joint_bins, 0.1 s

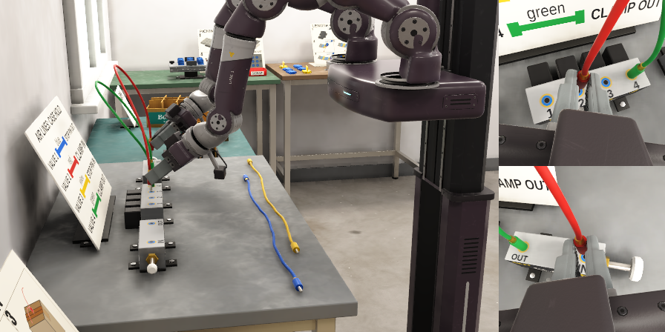R joints 25 55 33 77 -53 -44 14, 588 -301 107, 77 25 -59, 31 -95 0, 13. L joints -14 55 30 83 -15 -39 3, 593 22 107, 70 -34 -62, -45 -89 -1, 13. Torso joints 870. Base. Camera 581 1440 532, -14 -95 -28, -99 15 -1

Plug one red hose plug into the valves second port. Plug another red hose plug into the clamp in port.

128 129 128 127 128 128 128 0 128 129 128 127 128 128 128 0 128 128 128 128
